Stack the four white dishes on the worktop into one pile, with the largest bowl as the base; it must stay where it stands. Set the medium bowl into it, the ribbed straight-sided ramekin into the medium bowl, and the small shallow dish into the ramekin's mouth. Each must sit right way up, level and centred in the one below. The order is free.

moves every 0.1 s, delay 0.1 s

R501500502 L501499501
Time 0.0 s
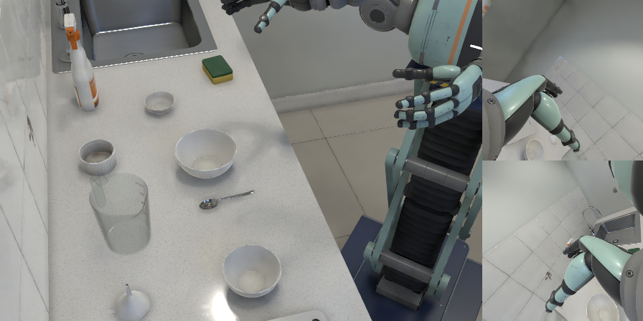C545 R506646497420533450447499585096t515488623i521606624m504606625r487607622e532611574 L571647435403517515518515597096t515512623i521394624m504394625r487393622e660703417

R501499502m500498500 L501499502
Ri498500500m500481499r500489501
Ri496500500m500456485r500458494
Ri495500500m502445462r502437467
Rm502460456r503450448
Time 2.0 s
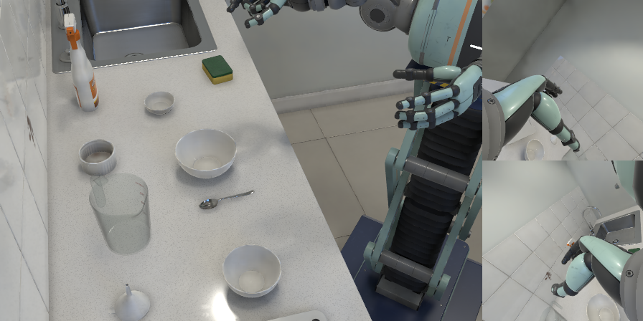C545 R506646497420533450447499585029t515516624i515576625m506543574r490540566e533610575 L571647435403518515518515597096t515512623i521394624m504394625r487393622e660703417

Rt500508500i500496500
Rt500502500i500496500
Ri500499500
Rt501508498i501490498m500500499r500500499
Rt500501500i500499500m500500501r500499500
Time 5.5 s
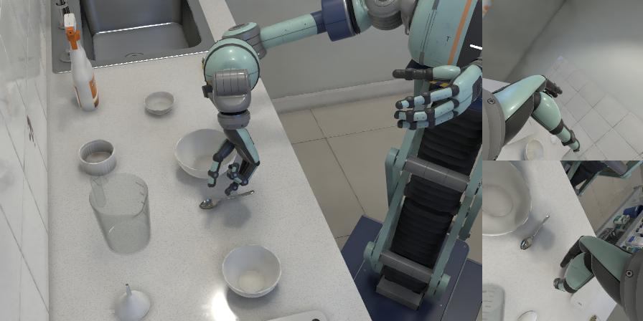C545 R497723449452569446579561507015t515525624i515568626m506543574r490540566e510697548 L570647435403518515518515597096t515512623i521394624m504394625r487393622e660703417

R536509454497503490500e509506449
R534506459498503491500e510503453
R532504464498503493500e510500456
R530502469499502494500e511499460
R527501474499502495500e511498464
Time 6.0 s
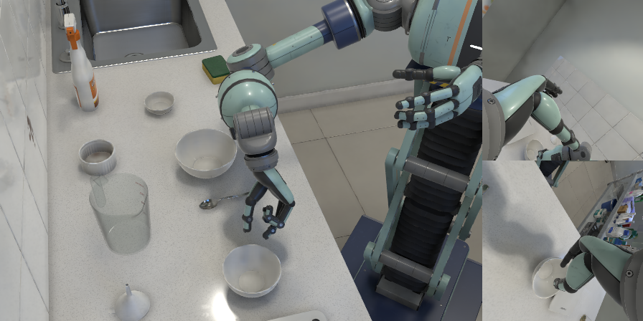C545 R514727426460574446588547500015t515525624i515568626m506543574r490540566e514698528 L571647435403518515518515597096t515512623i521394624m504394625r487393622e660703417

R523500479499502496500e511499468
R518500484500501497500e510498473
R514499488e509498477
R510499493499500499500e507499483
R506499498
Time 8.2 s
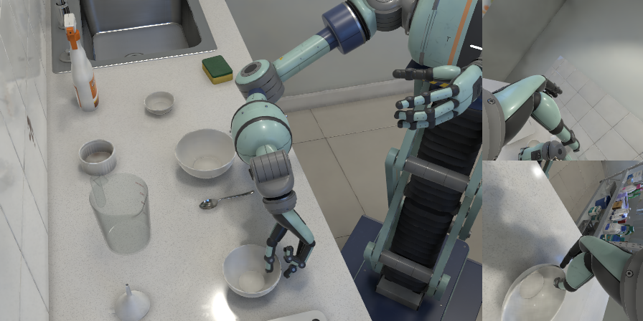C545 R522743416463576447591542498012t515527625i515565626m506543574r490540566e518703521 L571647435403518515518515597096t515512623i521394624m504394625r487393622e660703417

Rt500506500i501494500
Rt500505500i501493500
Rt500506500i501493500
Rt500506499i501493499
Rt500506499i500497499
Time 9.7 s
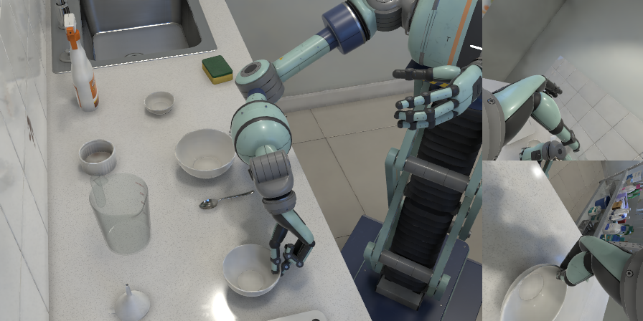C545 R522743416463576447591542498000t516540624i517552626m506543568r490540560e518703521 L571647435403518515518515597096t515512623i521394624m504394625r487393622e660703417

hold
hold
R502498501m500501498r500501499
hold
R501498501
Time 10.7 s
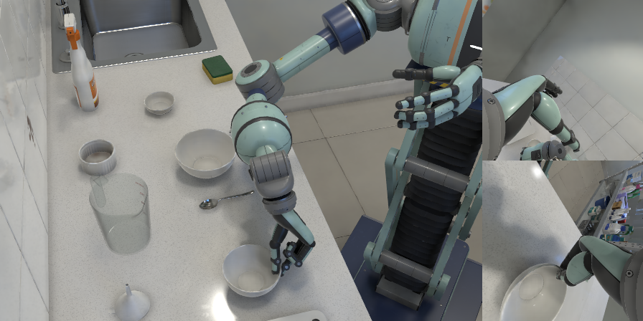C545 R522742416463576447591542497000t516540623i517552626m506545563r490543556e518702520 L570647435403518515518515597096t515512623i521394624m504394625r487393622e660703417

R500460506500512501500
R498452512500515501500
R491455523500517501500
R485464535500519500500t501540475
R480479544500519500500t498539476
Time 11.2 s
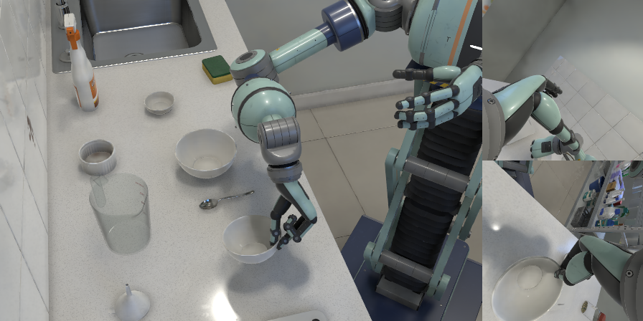C545 R520723421452576456588542477000t521541623i517551625m506545563r490543556e514695523 L571647435403517515518515597096t515512623i521394624m504394625r487393622e660703417

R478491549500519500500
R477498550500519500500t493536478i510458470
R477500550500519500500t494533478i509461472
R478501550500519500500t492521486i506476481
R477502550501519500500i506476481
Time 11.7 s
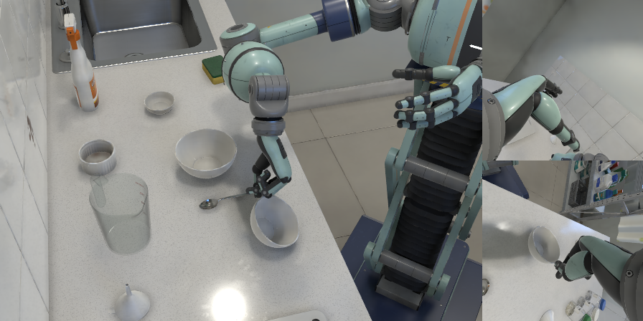C545 R508718447440576475574542447000t531557616i519537619m506545563r490543556e508691547 L570647435403518515518515597096t515512623i521394624m504394625r487393622e660703417

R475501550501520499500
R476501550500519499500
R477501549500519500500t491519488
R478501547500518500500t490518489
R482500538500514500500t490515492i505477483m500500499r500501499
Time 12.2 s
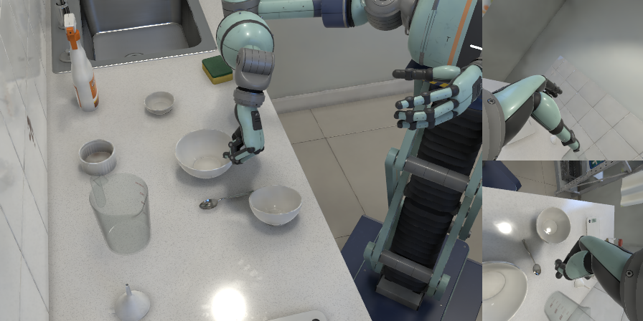C545 R495718474435576498551542425000t531559615i519537619m506545563r490543556e509682573 L570647435403518515518515597096t515512623i521394624m504394625r487393622e660703417

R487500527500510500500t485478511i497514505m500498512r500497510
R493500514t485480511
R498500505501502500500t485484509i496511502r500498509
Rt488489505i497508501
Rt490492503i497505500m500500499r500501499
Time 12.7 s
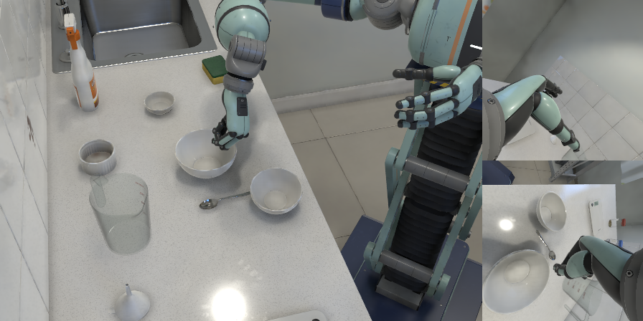C545 R489719486436576509539542418000t528553622i518545622m506543574r490540566e512675583 L571647435403518515518515597096t515512623i521394624m504394625r487393622e660703417

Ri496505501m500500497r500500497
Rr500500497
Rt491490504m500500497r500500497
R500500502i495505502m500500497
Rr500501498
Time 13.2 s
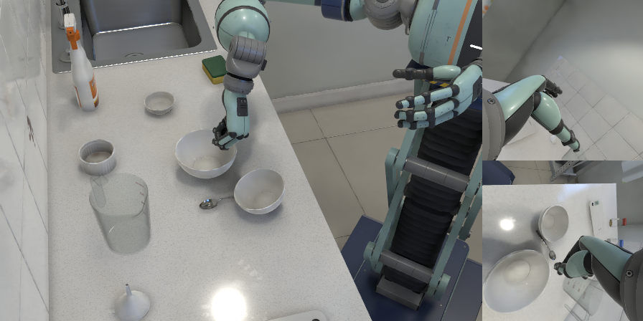C545 R489718486436576509538543418000t529554621i518546621m507543571r490540563e512675583 L571647436403518515518515597096t515512623i521394624m504394625r487393622e660703417

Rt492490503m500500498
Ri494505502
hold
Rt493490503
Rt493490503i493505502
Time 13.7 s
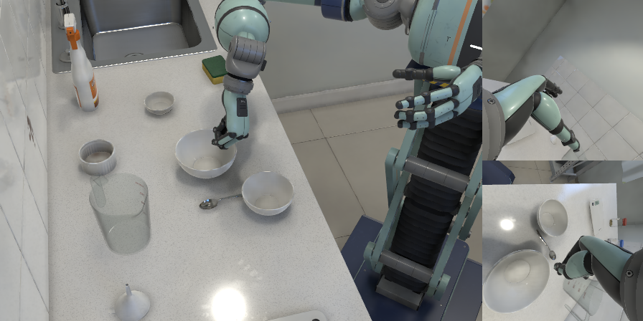C545 R489719486436576509539543418000t529553620i518546622m507543568r490541561e512675583 L571647435403518515518515597096t515512623i521394624m504394625r487393622e660703417

hold
R505499499499499500500t495489503i493506501
R512498495499497500500t497483504i492512502m500500503r500499502
R523497488500494500500t496475504i491520502m500500505r500499505
R533497481501492499500t494479502i493516500m500500505r500499505
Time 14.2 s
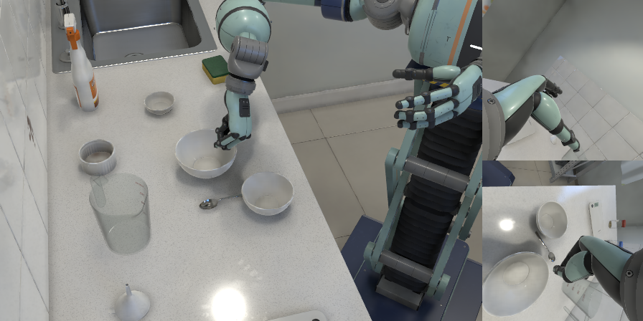C545 R491719485436576508540542419000t526544622i516554625m507543569r490541561e512676582 L571647436403518515518515597096t515512623i521394624m504394625r487393622e660703417

R539498477501491499500t494488500e492526458
R542499475500490499500t495496500e493523457
R542502475500489499500t497500500
R541507476501489499500t498501500
R540512477501489499500t498501500
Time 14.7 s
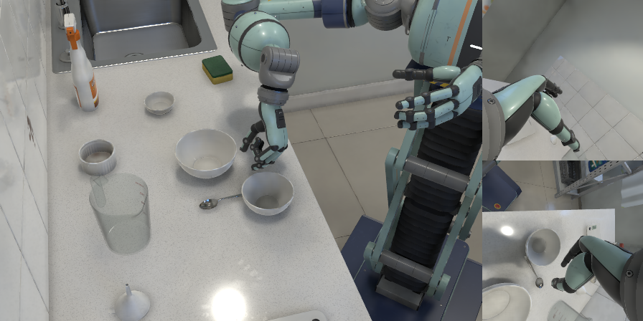C545 R511719472437577497554542427018t519524624i514571626m507543574r490540566e509685567 L571647435403518515518515597096t515512623i521394624m504394625r487393622e660703417

R537518478500490499500
R530520483500491499500
R521517489500493499500t499500500
R512510494500496499500
R505504499500498500500
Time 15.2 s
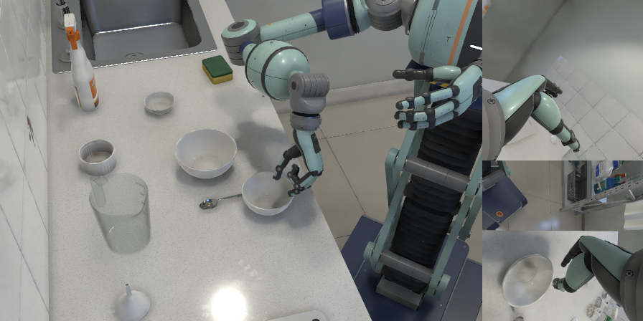C545 R528728460439578488567542439018t517525624i514571626m507543574r490540566e510695552 L571647435403518515518515597096t515512623i521394624m504394625r487393622e660703417

hold
Rt499500500
hold
hold
hold
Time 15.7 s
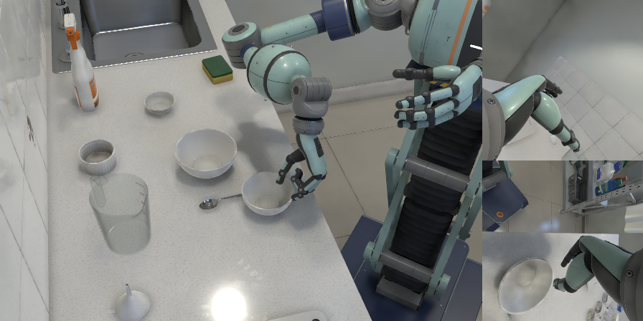C545 R529729459439578487568542440018t516525624i514571626m507543574r490540566e510696552 L571647435403518515518515597096t515512623i521394624m504394625r487393622e660703417

R500499500
L501499502
Rt500501500
hold
hold
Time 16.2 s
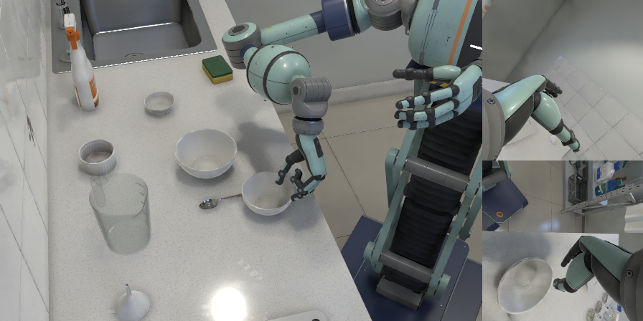C545 R529729459439578487568542440017t516525624i514571626m507543574r490540566e510696551 L571647435403518515518515597096t515512623i521394624m504394625r487393622e660703417

R502510502
R502520502
R501527502
R501528502
R502523502
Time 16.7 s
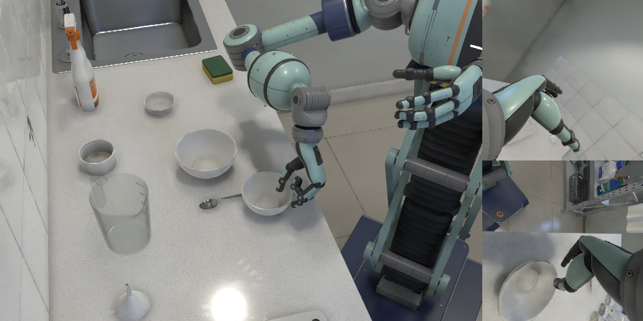C545 R529738459439578487568542440017t516526624i514571626m507543574r490540566e511700554 L571647435403518515518515597096t515512623i521394624m504394625r487393622e660703417

R501515501
R501507501
hold
hold
hold
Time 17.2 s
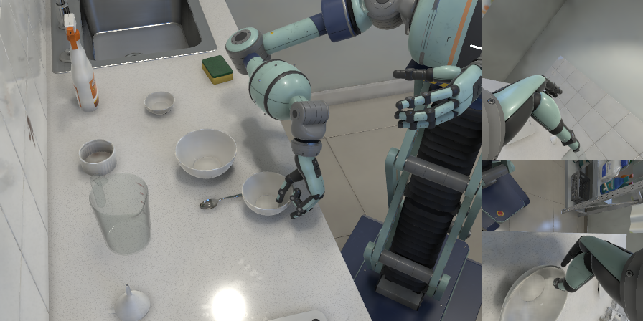C545 R529744459439578487568542440017t516526624i514571626m507543574r490540566e512702554 L571647435403518515518515597096t515512623i521394624m504394625r487393622e660703417

Rt500503500i496494499
Rt499504500i496492499
Rt499504500i496492499
Rt500504500i496493499
Rt500504500i496493499
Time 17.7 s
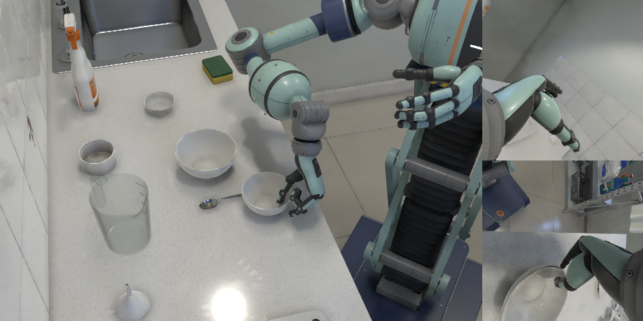C545 R529744459439578487568542440010t515529624i515565626m507543574r490540566e512702554 L571647435403518515518515597096t515512623i521394624m504394625r487393622e660703417

Rt500504500i496494499
Rt500504500i496494499
Rt500504500i497494499
Rt500504500i498493499
Rt500505500i498498499
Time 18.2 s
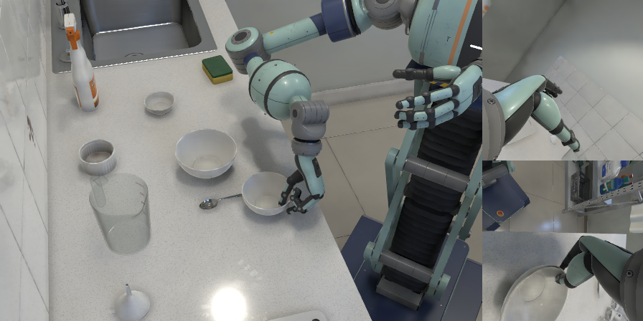C545 R529744459439578487568542440001t515535624i516558627m507543574r490540566e512702554 L571647435403518515518515597096t515512623i521394624m504394625r487393622e660703417

Rt501508497i500489496
Rt503525489i504473487m500500498r500500498
Rt505538478i507462474m500500497r500500497
Rt505542474i508463471m500500497r500500497
Rt504541476i507460471m500500497r500500497
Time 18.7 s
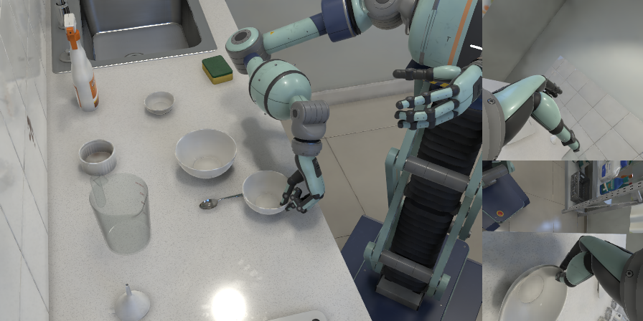C545 R529744460440579487568542440000t517539623i518551625m507543572r490540564e512702554 L571647435403518515518515597096t515512623i521394624m504394625r487393622e660703417

R501494501t505538477m500500497r500500497
R501487501i509458470m500500497r500500497
R501482501t505536478m500500497r500500497e497494489
R500481501
R500485501t504536478i510457469m500500497r500501497
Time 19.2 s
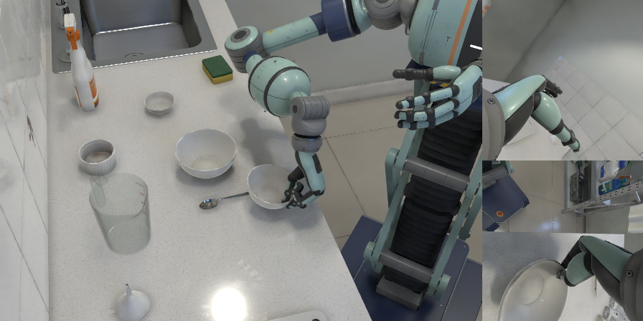C545 R529739459440578486568542440000t517541623i516553625m507543567r490540559e511699553 L571647435403518515518515597096t515512623i521394624m504394625r487393622e660703417

R501492502
hold
Rm500501498r500501499
R501499501
Rt503534481i509459473r500502499
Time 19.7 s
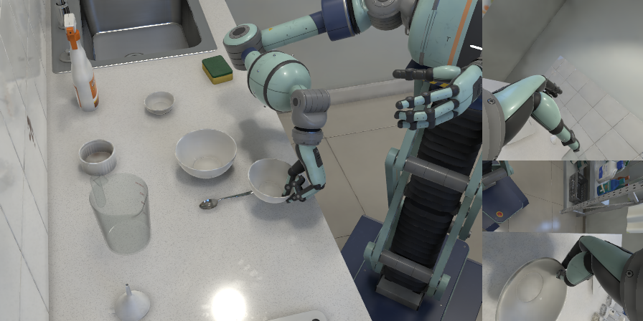C545 R529736460440579486568542440000t517541623i516553625m507544564r490541557e511698553 L571647435403518515518515597096t515512623i521394624m504394625r487393622e660703417

Rt503532482i509461474m500501499
Rt502531483i508461475
Rt502530484i509462476
Ri508462476
hold
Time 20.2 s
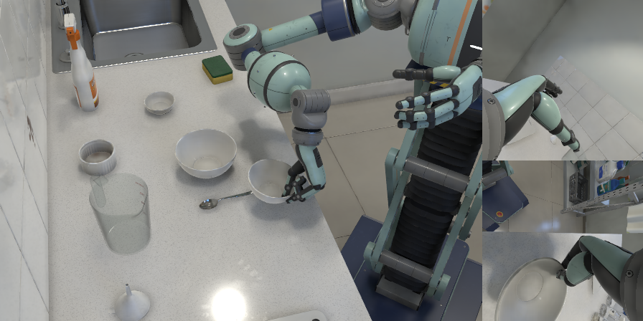C545 R529736459440579486568542440000t517541623i516553626m507545563r490543556e511699553 L571647435403518515518515597096t515512623i521394624m504394625r487393622e660703417

Rt501529484i508463477
R501494501501501500500t501529485
R500486500501502500500
R498477501500504501500
R494468503500506501500
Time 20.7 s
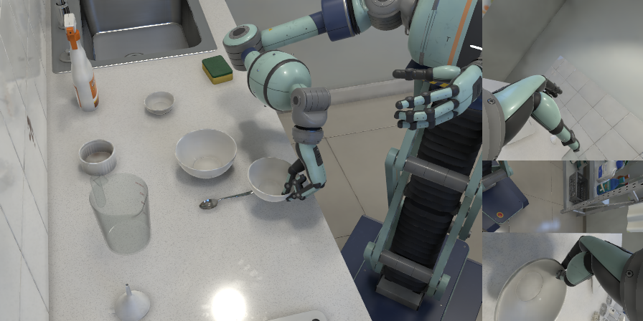C545 R529734459440579488567542439000t517540623i517552625m507545563r490543556e510698552 L571647435403518515518515597096t515512623i521394624m504394625r487393622e660703417

R488466508500507500500
R479470515500508500500
R472479521501508500500
R468489523501509500500
R466496524500509501500
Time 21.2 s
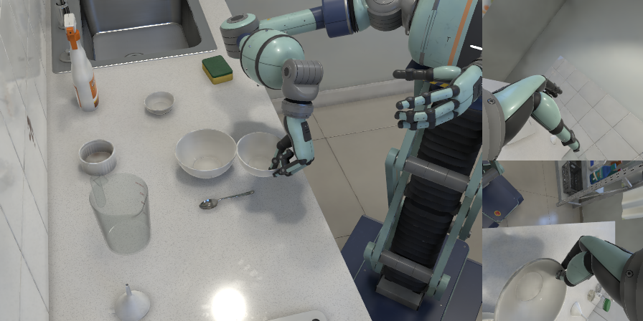C545 R520719465438579496559542431000t517540623i517552625m507545563r490543556e508691556 L571647435403518515518515597096t515512623i521394624m504394625r487393622e660703417

R466499525500509501500
R466500526501509500500
R466500526501508500500
R467500525500508501500
R468500523500508501500
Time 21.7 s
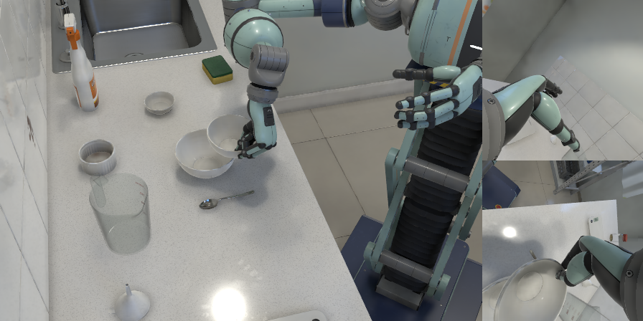C545 R502719478438579506547543423000t517540623i517552625m507545563r490543556e510682573 L571647435403518515518515597096t515512623i521394624m504394625r487393622e660703417

R473500520500507500500
R481500515500505500500
R489499510501503500500
R496499505
hold
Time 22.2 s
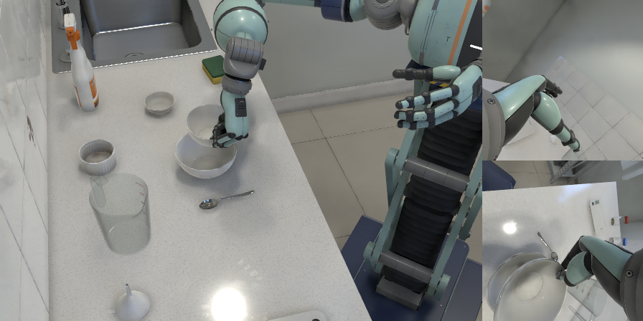C545 R489719487439579513538543418000t517540623i517552625m507545563r490543556e512676582 L571647435403518515518515597096t515512623i521394624m504394625r487393622e660703417

R501499502
hold
Rt500529485
hold
hold
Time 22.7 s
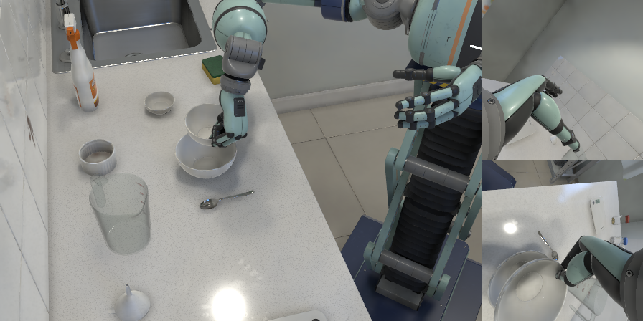C545 R489719488439579513538543418000t517540623i517552625m507545562r490543556e512676582 L571647435403518515518515597096t515512623i521394624m504394625r487393622e660703417

R501499503
hold
hold
hold
R498503502498500498500
R496508502495500496500
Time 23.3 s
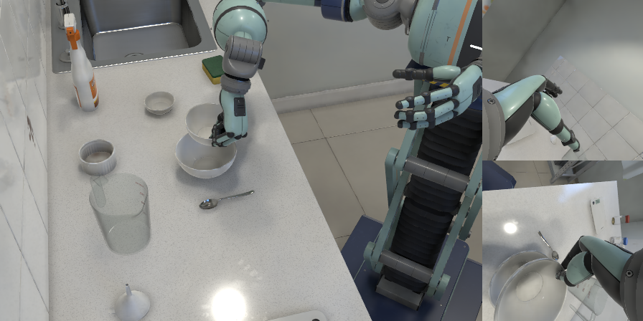C545 R489719488439578513538543418000t517540623i517552625m507545562r490543556e512676583 L571647435403518515518515597096t515512623i521394624m504394625r487393622e660703417

R494512503493500494500
R494514504492499493500
R495515504492499493500
R496516504493500493500
R498519503494500495500
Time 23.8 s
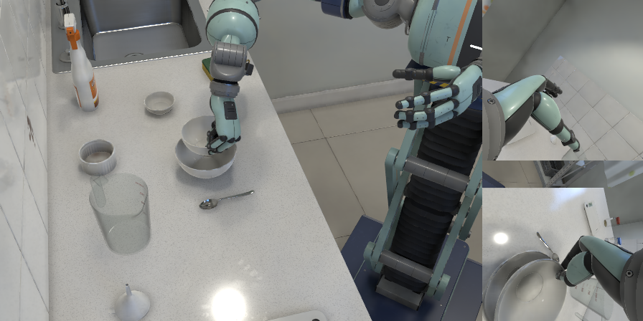C545 R486726488448586502543528414000t517540623i517552625m507545562r490543556e514671588 L571647436403518515518515597096t515512623i521394624m504394625r487393622e660703417

R499520502
R500516502499500499500
R501511502
R502507502
R502505502
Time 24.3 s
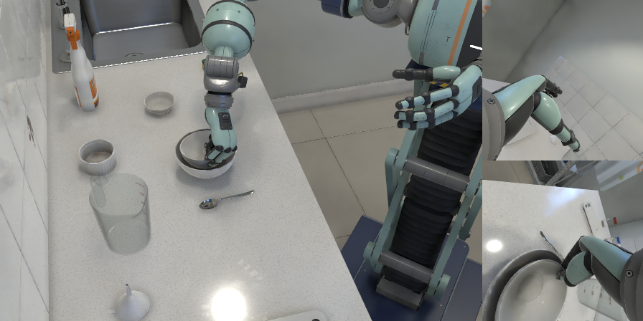C545 R486736488453588497544521413000t516540623i517551625m507545562r490543556e514672589 L570647435403518515518515597096t515512623i521394624m504394625r487393622e660703417

R501502502
hold
Rt499529485i508463476
hold
Rt499523490i506471484
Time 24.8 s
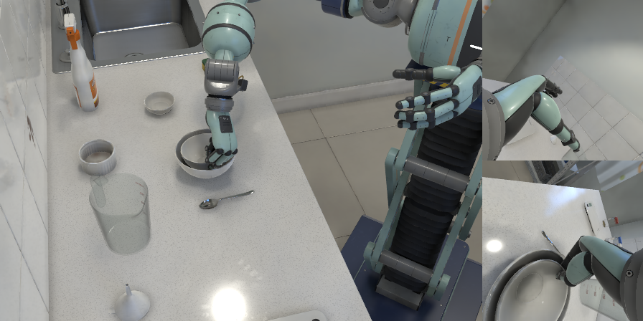C545 R486738488453588497544521413000t516540623i517551625m507545562r490543556e514672589 L571647435403518515518515597096t515512623i521394624m504394625r487393622e660703417

Rt500508497i502490496
R500499503t501500500i500501500
R500499503
Rt500499500i500501500
hold
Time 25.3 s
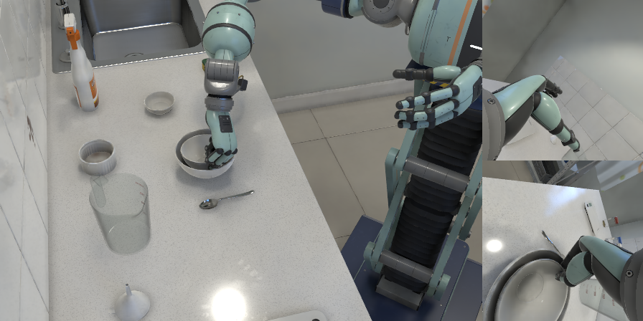C545 R486737488453588497544521413000t517538624i516554626m507545563r490543556e514672589 L571647435403518515518515597096t515512623i521394624m504394625r487393622e660703417

Rt499497499i499502499
R501499502499500500500t499493500i499508499m500499503r500499503
Rt499490501i499513499m500499504r500497506
Rt499490501i498517499m500499507r500497507
Rt499494500i498515499m500500504r500499506
Ri499511499r500500504
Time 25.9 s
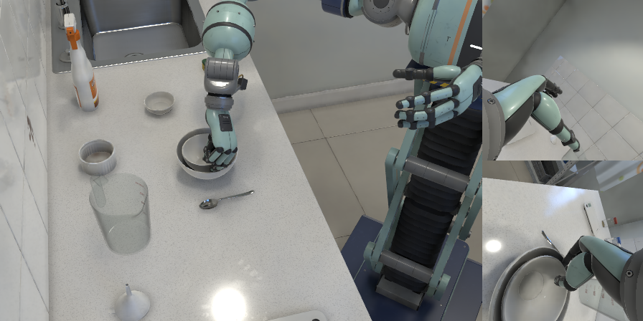C545 R486737488453588496544520413011t516529624i516564624m507544567r490540561e515671589 L571647436403518515518515597096t515512623i521394624m504394625r487393622e660703417

Ri499507500m500500502r500500503
R500498502i500504501m499499505
R500496502t500500501i500502502
R500493503i500501502m500500502
R501492503i500500502m500500501
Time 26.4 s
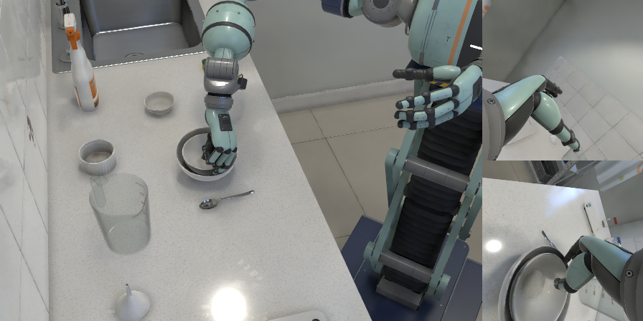C545 R485737488453588497544520413017t515526624i515572624m506543573r490540566e515671590 L571647435403518515518515597096t515512623i521394624m504394625r487393622e660703417

R501491502i499499501
R501491501i499499501
R500493501i500498500
Ri500496500
hold
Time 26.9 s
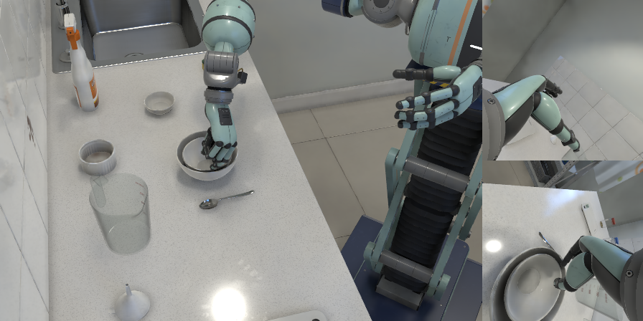C545 R485733488453588496544520413016t515526625i514571626m506543574r490540566e515670590 L571647435403518515518515597096t515512623i521394624m504394625r487393622e660703417

hold
R500489502t500499500i500500499
R497478503500501501500t500496500i500503500
R484471505498504502500t500492500i500507500
R470474508495507503500t500490500i500510500
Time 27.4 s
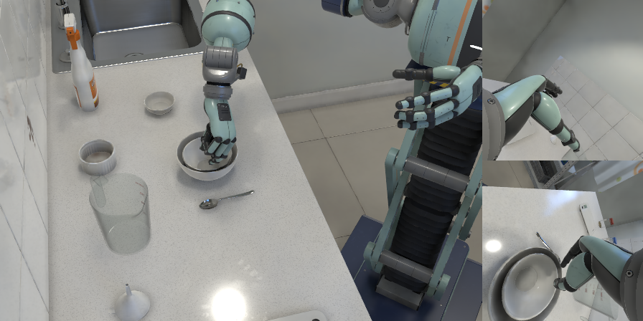C545 R485728489452588497544520412016t515525625i515569625m506543574r490540566e515669591 L571647435403518515518515597096t515512623i521394624m504394625r487393622e660703417

R458485511494509503500t500489500i500511500
R451497512494509504500t500489500i500511500
R448504512494509504500t500489500i500511500
R449505512494509504500t500489500i500511500
R449504512494509504500t500488500i500511500
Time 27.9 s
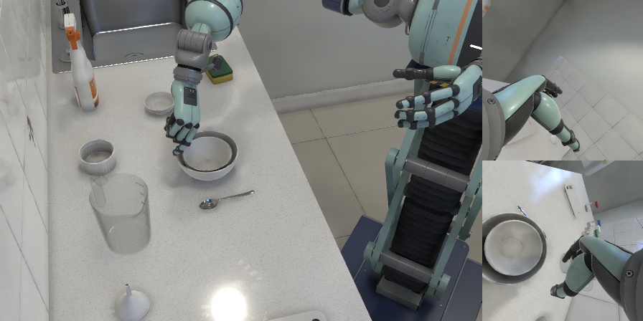C545 R459722494446584496527513405043t515507625i515587626m506543574r490540566e515667591 L571647435403518515518515597096t515512623i521394624m504394625r487393622e660703417

R450504512494509504500t500488500i500511500
R450507512495509504500t500489499i500510499
R450511512495509504500t501491498i501508498e490530472
R453515511494509505500e490532469
R457517508494509505500i500503499e492533467
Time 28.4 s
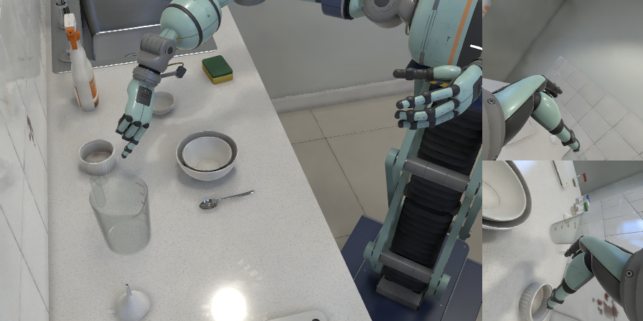C545 R434725500441581497511505401067t515491624i515602625m506543574r490540566e513674586 L571647436403518515518515597096t515512623i521394624m504394625r487393622e660703417

R469519508496507503500e493530468
R480514506497505503500e495524473
R491507504e496516479
hold
hold
